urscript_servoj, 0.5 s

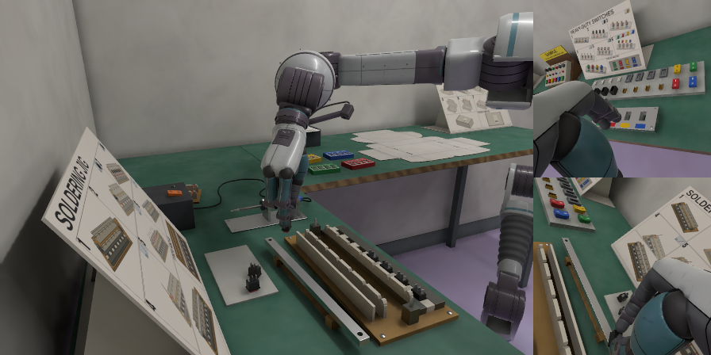R joints 95 86 -64 109 74 -52 22, 694 -524 891, 3 -1 -100, 100 9 3, 0, tips 20 42 153, 24 71 155, 9 54 80. L joints 122 30 -75 113 58 -97 77, 718 -22 1033, 0 0 -100, -100 0 0, 119, tips 22 14 152, 30 -130 154, 6 -130 154. Torso joints 340. Camera 1232 -228 1174, -80 -50 -32, -52 85 -3
servoj([1.6541, 1.5047, -1.1219, 1.8968, 1.2836, -0.9011, 0.3822]) # right
rq_move(255) # right
set_thumb([0.020, 0.042, 0.153]) # right
set_index([0.024, 0.071, 0.155]) # right
set_middle([0.009, 0.054, 0.080]) # right
servoj([2.1361, 0.5222, -1.3048, 1.9747, 1.0148, -1.6995, 1.3383]) # left
rq_move(0) # left
set_thumb([0.022, 0.014, 0.152]) # left
set_index([0.030, -0.130, 0.154]) # left
set_middle([0.006, -0.130, 0.154]) # left
set_torso([0.340])

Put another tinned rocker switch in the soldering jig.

servoj([1.6111, 1.5077, -1.0913, 1.9877, 1.7004, -0.8594, -0.2963]) # right
set_thumb([0.023, 0.060, 0.147]) # right
set_index([0.027, 0.054, 0.149]) # right
set_middle([0.009, 0.055, 0.079]) # right
